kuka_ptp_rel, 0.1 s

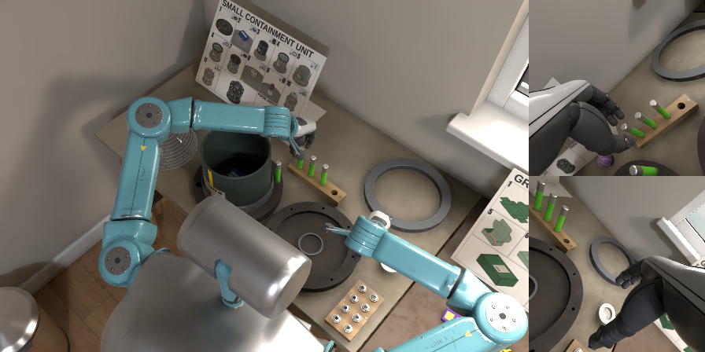R joints 109 43 -89 130 58 -92 92, 496 -142 901, -1 1 -100, 100 -9 -1, 90, tips 15 -6 124, 21 99 125, 4 99 125. L joints 128 29 -113 92 77 -57 59, 645 124 928, 1 4 -100, -98 18 -1, 28, tips 15 -25 124, 21 -68 125, 4 -68 125. Torso joints 174. Base. Camera -160 -231 2050, 50 29 -82, 50 -86 0

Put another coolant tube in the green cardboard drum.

R: GRIP(89.5)
L: PTP_REL {A1 -1.99, A2 -2.17, A3 1.56, A4 -4.06, A5 2.15, A6 1.39, A7 -5.25}
L: GRIP(28.2)
